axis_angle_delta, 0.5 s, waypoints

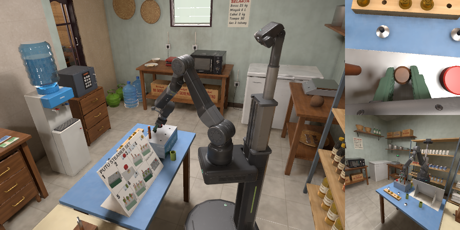R 450 -383 150, 48 -13 -87, -25 -97 0, 24. Base. Camera 368 1012 998, -3 -88 -47, -100 6 -4

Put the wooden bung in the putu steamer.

position: 0.0 0.0 -1.1; rotation: -0.16 -0.95 0.27 0.2; gripper: 3.9
